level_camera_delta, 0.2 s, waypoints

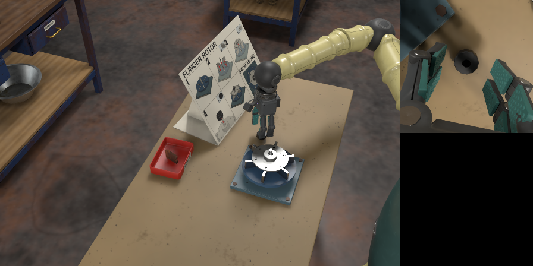R 197 1155 1199, 0 100 0, -24 0 97, 62. Base. Camera 2030, -1 70 71, 100 2 0

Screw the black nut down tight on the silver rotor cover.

R500525500500500500500 B500500500
